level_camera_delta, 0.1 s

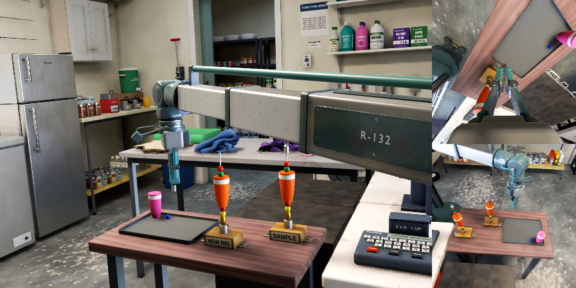R -126 274 1122, 0 100 1, -24 -1 97, 1. Camera 1229, -1 16 99, 100 5 0

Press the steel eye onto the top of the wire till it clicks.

R517463494499525500499
